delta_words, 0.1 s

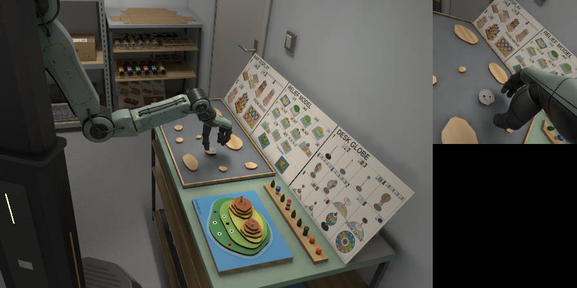R 61 812 1279, -1 100 0, 74 1 67, 57, tips 20 18 149, 31 94 150, 8 94 150, -13 49 79. Base. Camera 904, 5 54 84, 100 -8 0

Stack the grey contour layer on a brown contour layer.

R left 10 down 2 away 32 ccw 1 open 1t500500500i500501500m500500500r500500500 B500500500
